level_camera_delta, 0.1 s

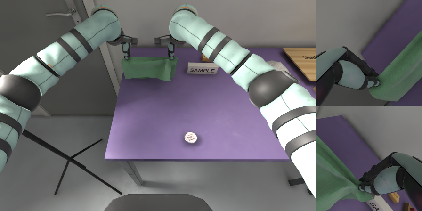R 56 373 529, 0 100 -1, -5 1 100, 0, tips 14 33 105, 19 42 106, 7 42 106. L -131 373 530, 0 100 0, -6 0 -100, 0, tips 13 -32 106, 18 -42 105, 4 -40 106. Base. Head 0 45. Camera 515, 0 81 59, 100 0 0

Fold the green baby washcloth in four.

R501500500500500500501t503531484i495480489m497490495 L499501500500500500501t503469485i497520490m500511494 B500500500 E500500
